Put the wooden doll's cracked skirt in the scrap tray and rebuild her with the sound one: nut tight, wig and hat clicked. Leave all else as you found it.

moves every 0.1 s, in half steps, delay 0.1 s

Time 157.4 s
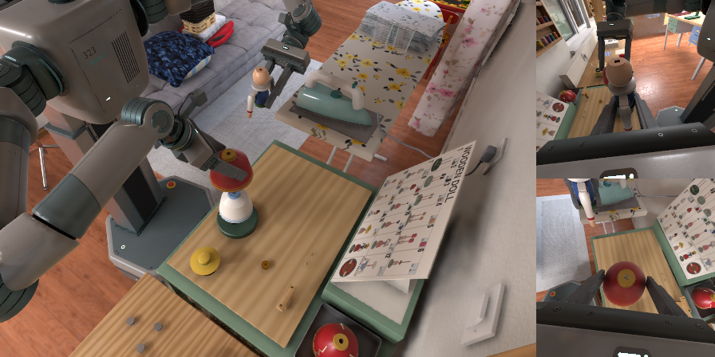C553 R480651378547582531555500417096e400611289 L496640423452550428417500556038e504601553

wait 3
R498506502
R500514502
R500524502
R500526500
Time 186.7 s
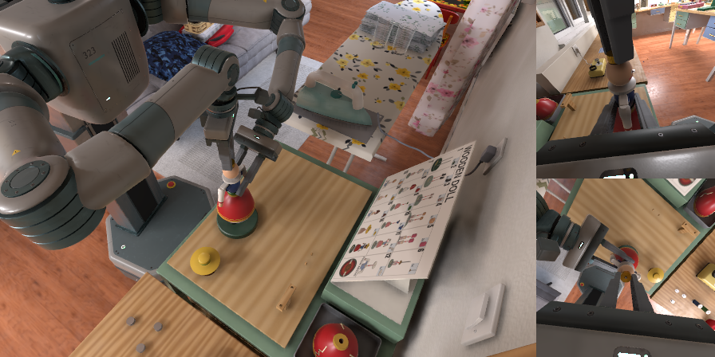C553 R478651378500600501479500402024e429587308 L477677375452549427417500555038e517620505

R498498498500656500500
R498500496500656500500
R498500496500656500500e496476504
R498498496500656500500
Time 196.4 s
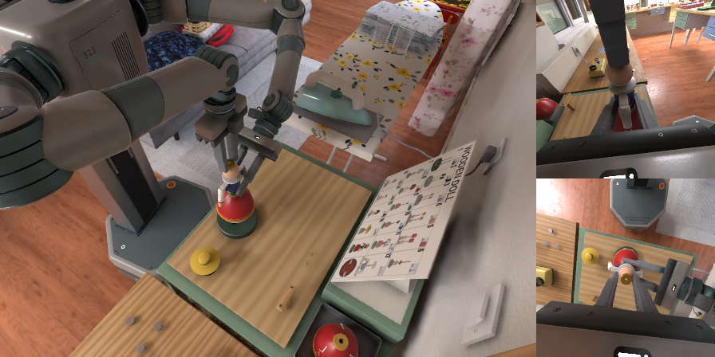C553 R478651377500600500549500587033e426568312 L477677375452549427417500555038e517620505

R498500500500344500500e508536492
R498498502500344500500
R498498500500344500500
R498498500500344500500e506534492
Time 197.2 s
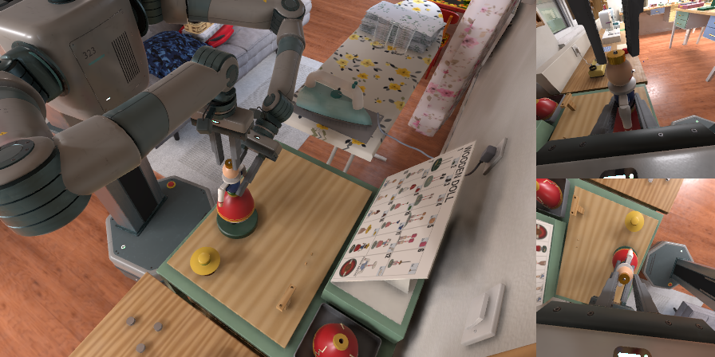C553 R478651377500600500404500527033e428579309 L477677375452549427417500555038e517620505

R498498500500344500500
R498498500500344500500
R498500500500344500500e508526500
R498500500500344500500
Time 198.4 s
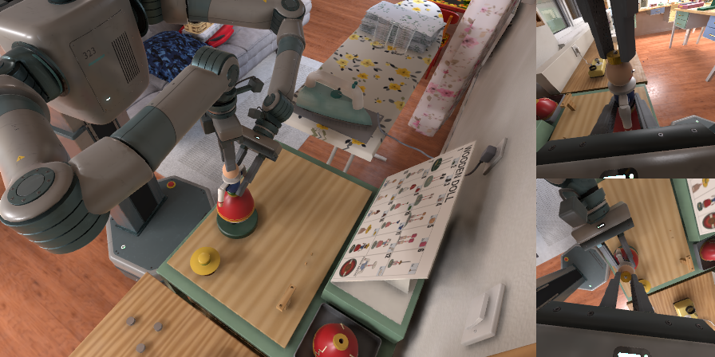C553 R478651377500600500542500409024e430590308 L477677375452549427417500555038e517620505

hold
hold
hold
R498500502500548500500
R498500502500596500500e498482502
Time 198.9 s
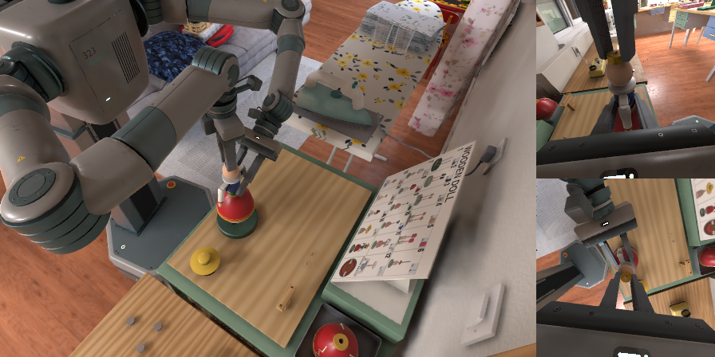C553 R478651377500600500545500411024e430590308 L477677375452549427417500555038e517620505

R498500502500636500500
R498500502500652500500
R498500500500656500500
R498500500500658500500e496478502
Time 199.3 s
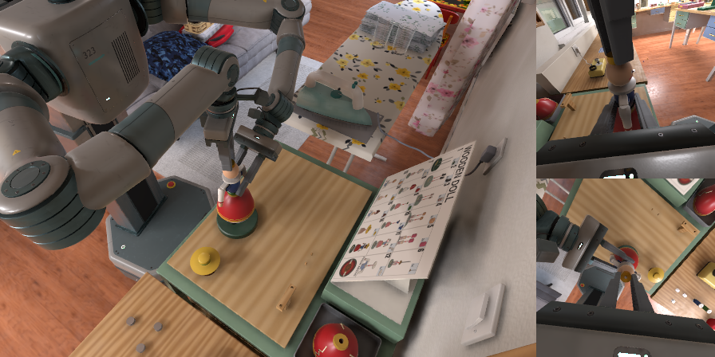C553 R478651378500600500477500403024e429587308 L477677375452549427417500555038e517620505

R498500498500658500500
R498500498500660500500
R498500496500660500500e494474502
R498500496500660500500
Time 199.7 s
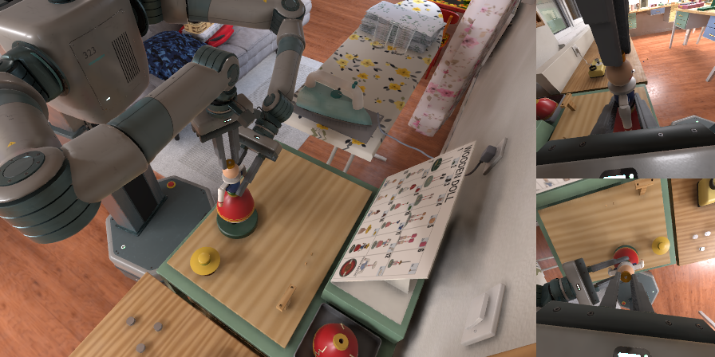C553 R478651378500600501411500454024e429583308 L477677375452549427417500555038e517620505

R496500494500658500500
R496500494500658500500e494472504
R494500494498658500500
R492500494498660502500
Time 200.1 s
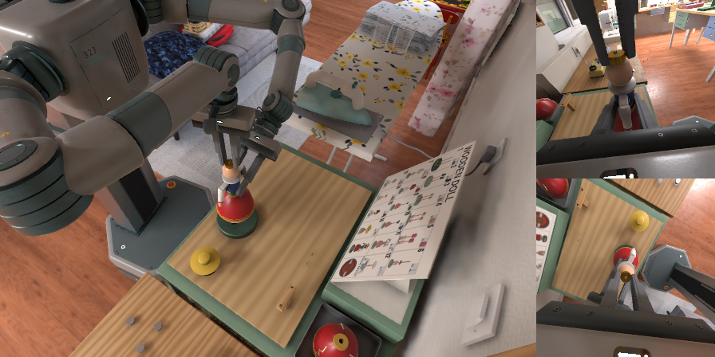C553 R479651378501600501407500538024e428579309 L477677375452549427417500555038e517620505

R492500494498660502500e496470508
R490500496500660502500e496468510
R490500496500658502500e494464510
R490500498500658502500
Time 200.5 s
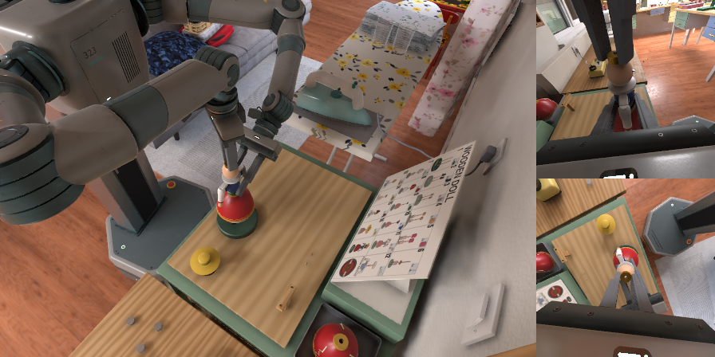C553 R479651378501600500469500595024e427574310 L477677375452549427417500555038e517620505

R490500498500658502500
R490500500500660504500
R490500500500660502500e499468514
R490500500502660502500e497464516
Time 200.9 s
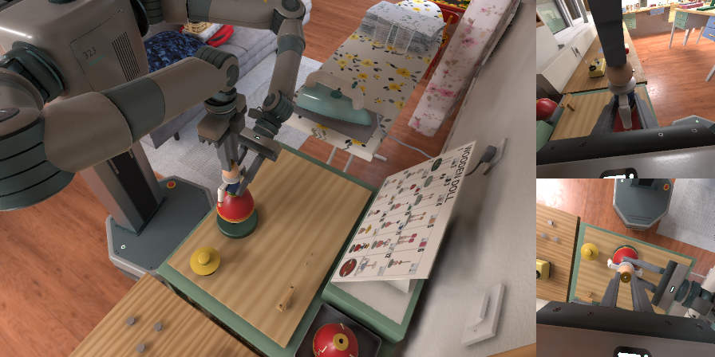C553 R479651377501600500552500585024e426569312 L477677375452549427417500555038e517620505

R490500500500658502500
R492500500502654502500
R492500500500636502500
R492500500500608502500
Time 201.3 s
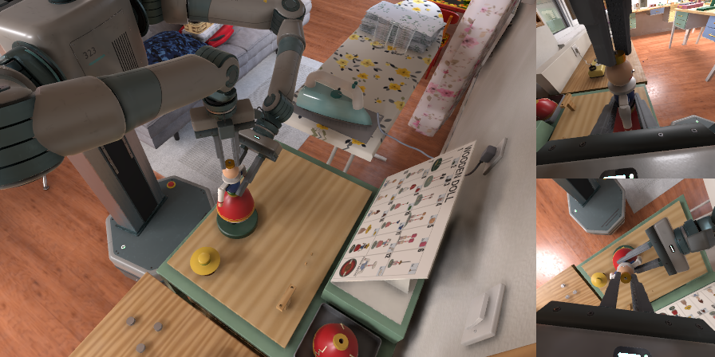C553 R479651377501600500599499517024e425563314 L477677375452549427417500555038e517620505

R492500500500570502500
hold
hold
hold
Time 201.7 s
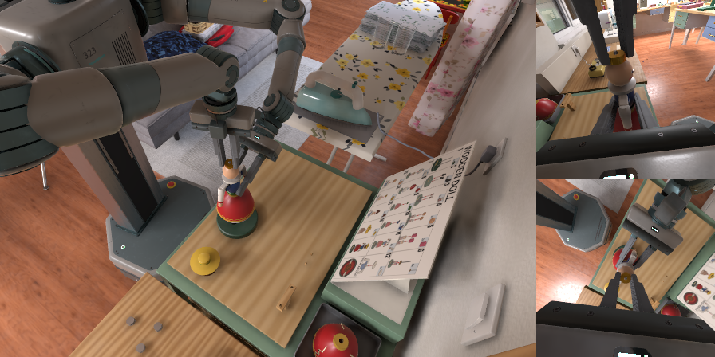C553 R479651377501600500598499480024e425559316 L477678375452549427417500556038e517620505

hold
hold
hold
R498498500500500500500
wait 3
R498498500500500500518 L498504502
R496496500 L498502502
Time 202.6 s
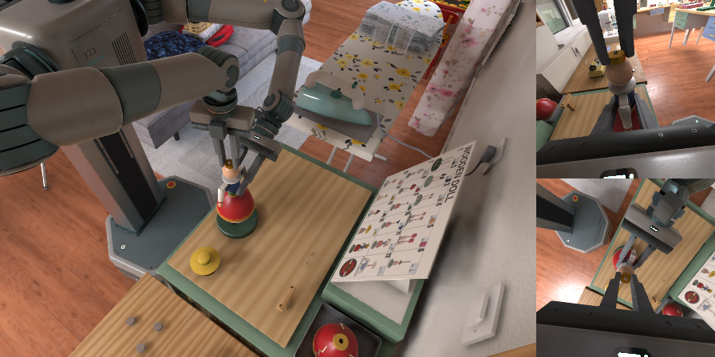C553 R479651377501600500597499478024e425559316 L477678375452549427417500555038e517620505

R494486500500500502500
R494472498
R490452490500494502500
R483442477500488500505
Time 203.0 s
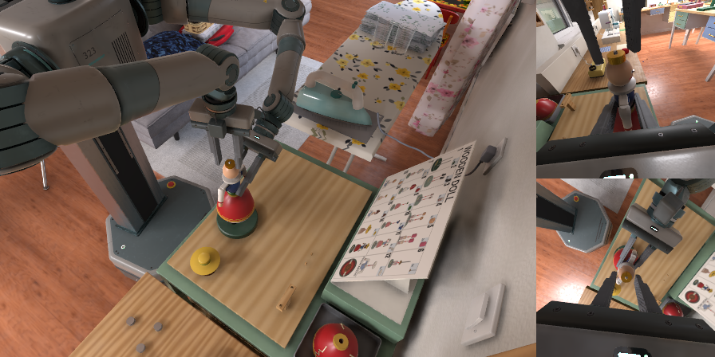C553 R478650377500600500597500478042e424559316 L477678375452549427417500555038e517620505

R469450445500480500500
R454470414500474500504
R441488389500470500500
R432502373500470500503
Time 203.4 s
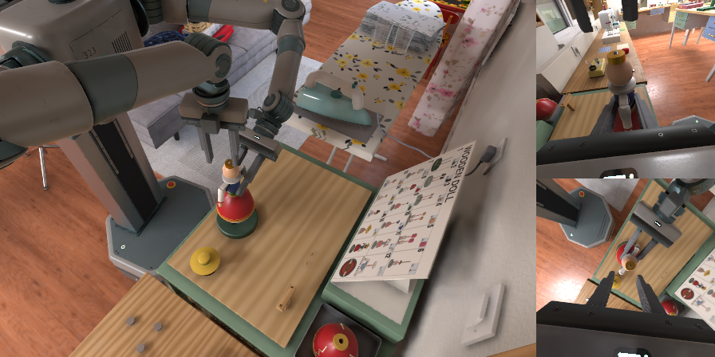C553 R476642372500600500599500484051e416557311 L477678375452549427417500555038e517620505

R430520369500470500500e388550421
R432542375500468500500e395560429
R441574393498468502500e417568440
R454602416498468502500e444576453
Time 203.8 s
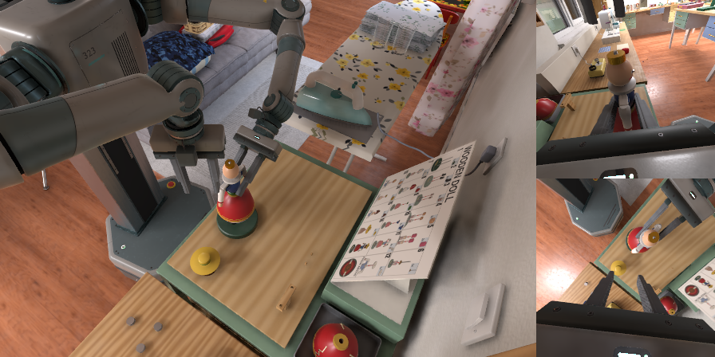C553 R466643353500600500600500501054e398565297 L477678375452549427417500555038e517620505

R469628445498468500500e476578467
R483642471498470500503e501578476
R491650488500474500500e521576485
R496650498500480500500e532576491
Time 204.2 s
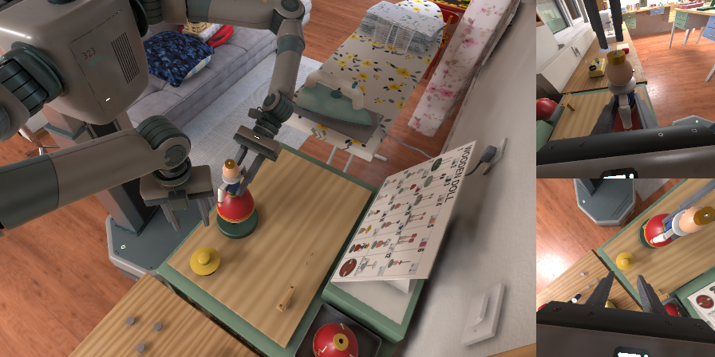C553 R459662339500600500598500521057e391577291 L477678375452549427417500555038e517620506

R496644502e536572496
R498632502
R498604502
R498572502
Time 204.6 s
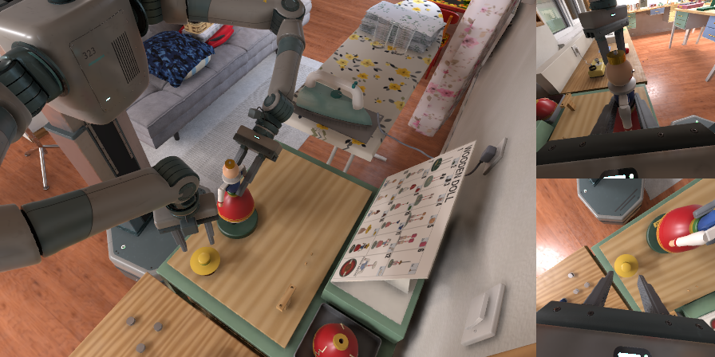C553 R458683338499600500596501529057e396588290 L477678375452549427417500555038e517620505

R498540502
hold
hold
hold
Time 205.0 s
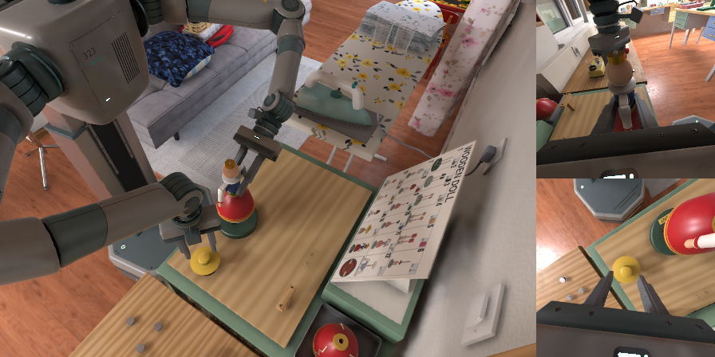C553 R458695338500600500596500529057e398593289 L477678375452549427417500555038e517620505

hold
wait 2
R500506502500500500497
R500516502500500500495
R500530502
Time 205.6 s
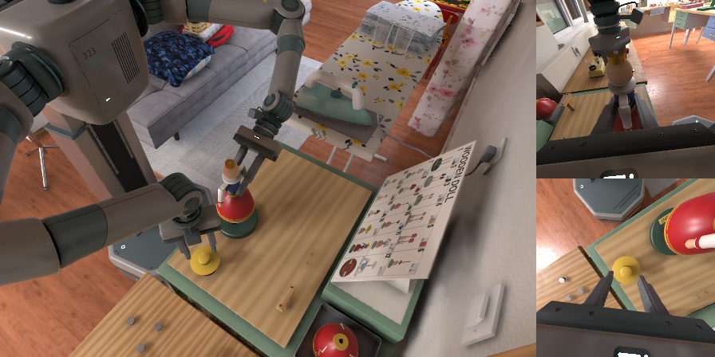C553 R458696338500600500596500529055e398593289 L477678375452549427417500555038e517620505

R498542502500500500496
R498550502e522524507
R500552502e520526505
R500544502
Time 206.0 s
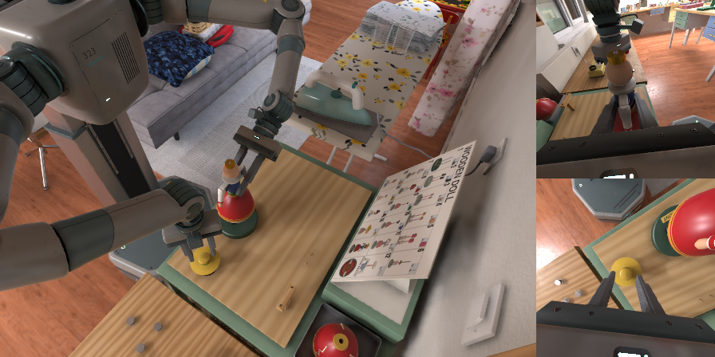C553 R458702338499600500596500529048e400597290 L477678375452549427417500555038e517620505

R500532502
R498520504
hold
hold
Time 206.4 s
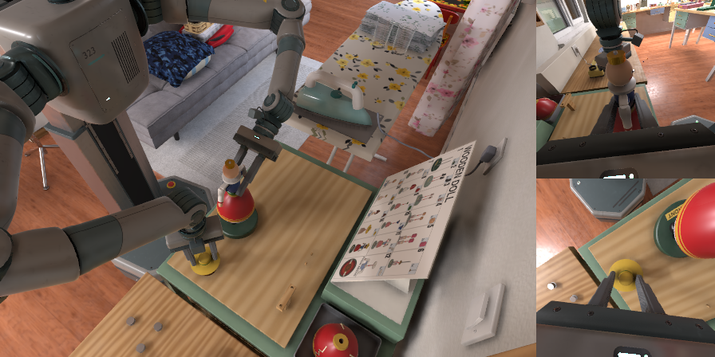C553 R459708338499600500596500529048e402600290 L477678375452549427417500555038e517620505

hold
R500498500498500500475
hold
hold
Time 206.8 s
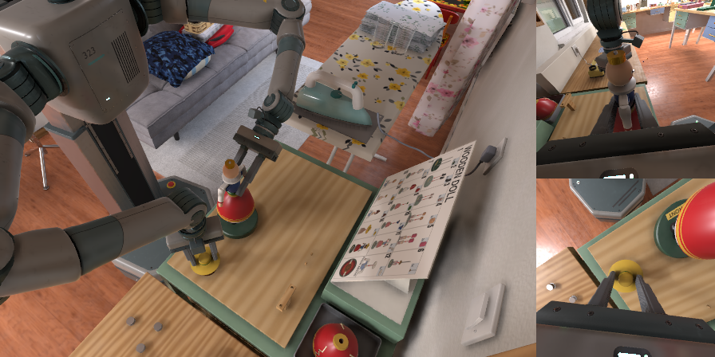C553 R459708339500600500596500529042e402600290 L477678375452549427417500555038e517620505

hold
R498498502
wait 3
R498486502
R498470502
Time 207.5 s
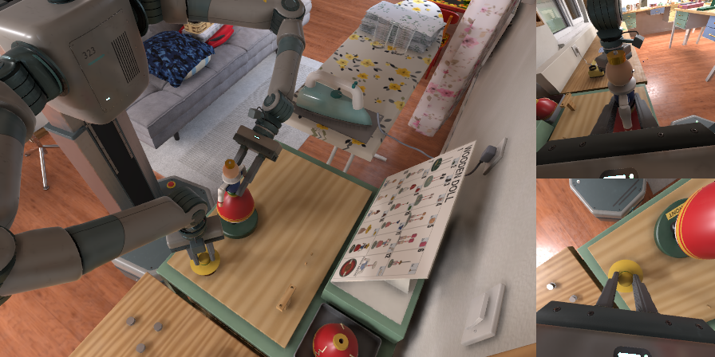C553 R459708338500600499596501529032e402600290 L477678375452549427417500555038e517620505

R500438500
R500408500e480450497
R500378502e474434497
R498362502e470426499
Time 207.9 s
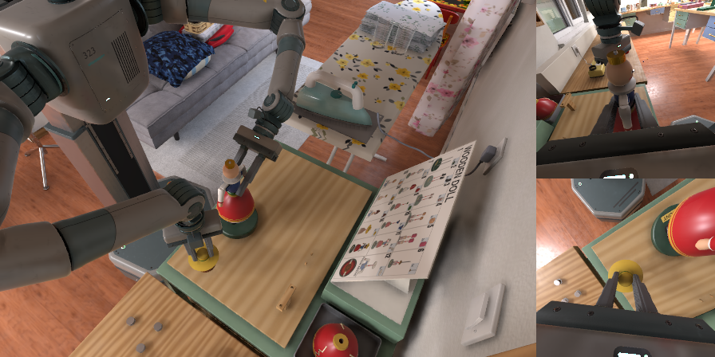C553 R459699338500600499596500529032e400596290 L477678375452549427417500555038e517620505

R498352502e470428501
R498348502e468426503
R498346502e472428507
R498346502e472428509
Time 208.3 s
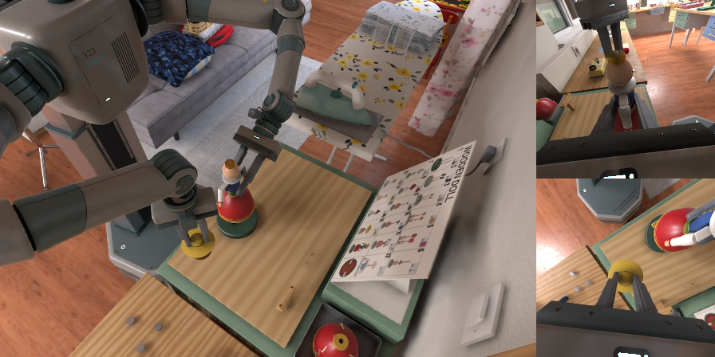C553 R459676338500600500596500529032e395585290 L477678375452549427417500555038e517620505

R500348508e483430515
R507350516e493428520
R516356535e513428529
R527366555e534426538
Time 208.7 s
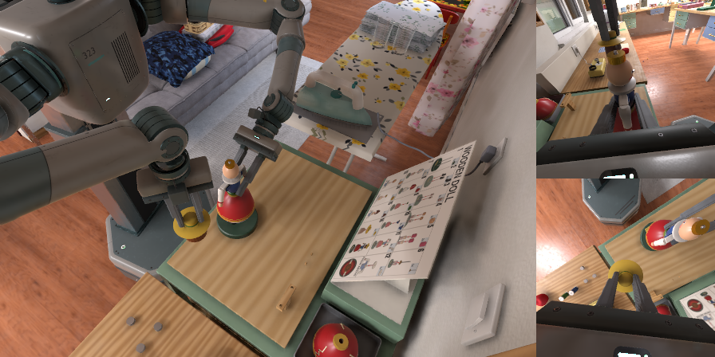C553 R459652340500600500596500529032e390573291 L477678375452549427417500555038e517620505

R538388582e562428551
R549410602e583432562
R558440619e599440571
R562464629
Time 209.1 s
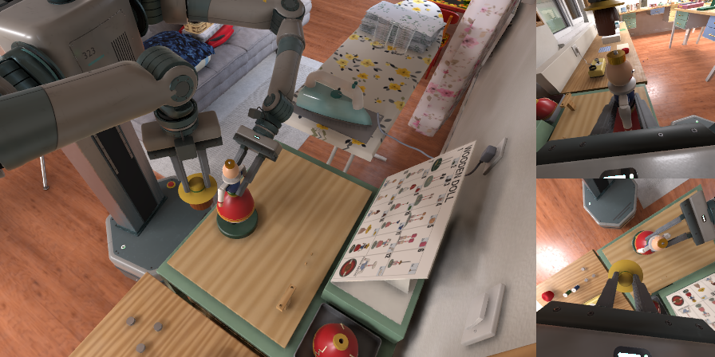C553 R466635352499600499596501529032e397561299 L477678375452549427417500555038e517620505

R562482627
R556494618
R544498592
R529500565
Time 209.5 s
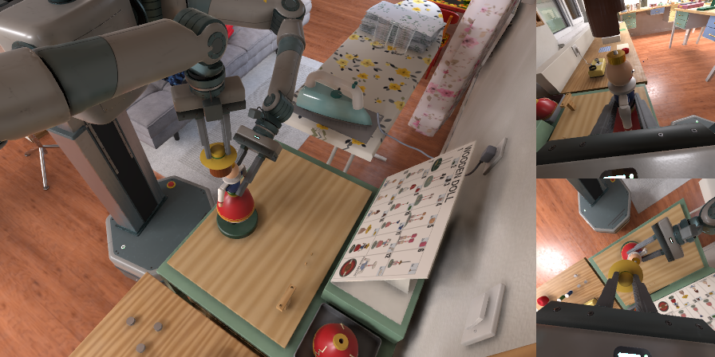C553 R475632371499600499596501529032e414554311 L477678375452549427417500555038e517620505

R516500537
hold
hold
hold
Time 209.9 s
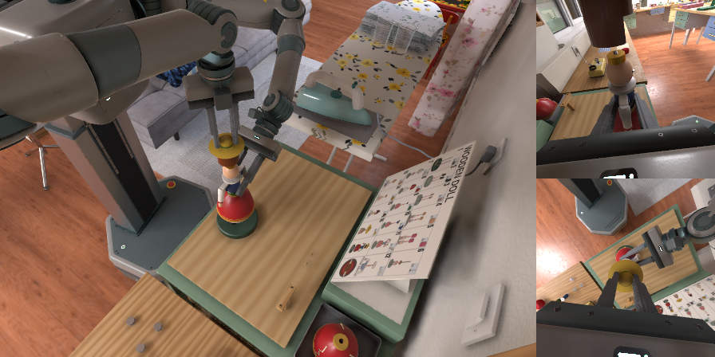C553 R478632377499600499596501529032e421553317 L477678375452549427417500555038e517620505

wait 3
R498510502
R498522502
R498536502
R498544502
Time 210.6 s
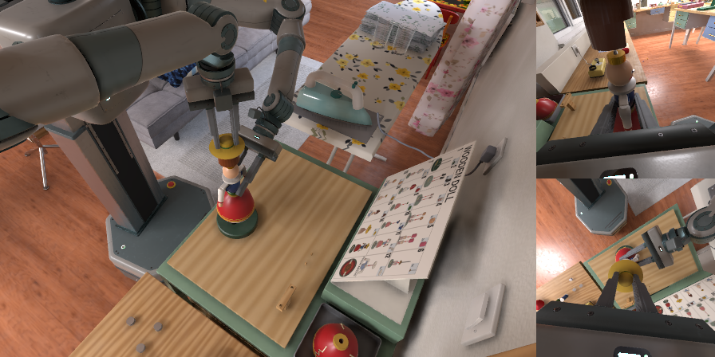C553 R478633378500600500596501529032e421554316 L477678375452549427417500555038e517620505

R498550502
R498552500e514524495
R498548500e512522495
R498542500e512520495
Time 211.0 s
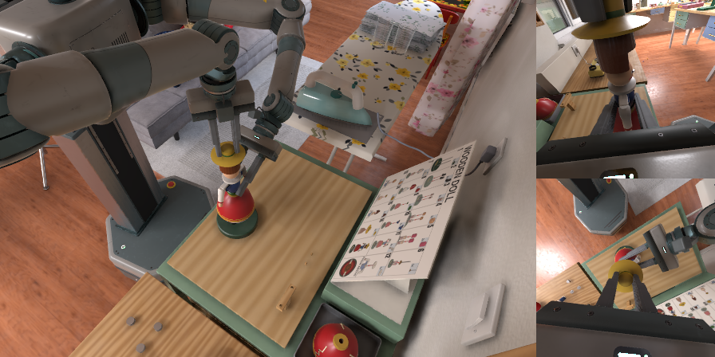C553 R478641378499600500596501529032e423557316 L477678375452549427417500555038e517620505

R496534502e510518496
R498528502e510516498
R498522500
R496522500500500500500
